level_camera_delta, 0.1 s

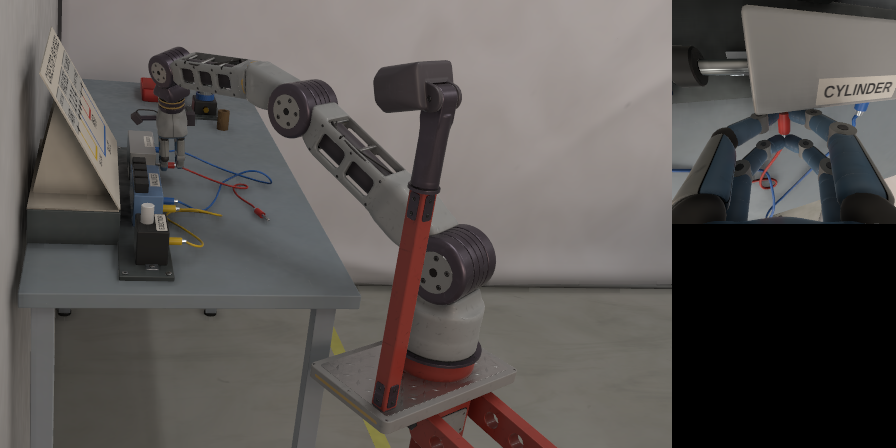R -299 696 1974, 1 96 26, -26 -25 93, 9, tips 19 -12 147, 18 13 146, -18 6 145, -18 -6 145. Base. Camera 1596, 5 38 93, 99 -13 0

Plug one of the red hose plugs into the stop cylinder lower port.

R494500498500500500491t500520490i500473486m500477487r500523487
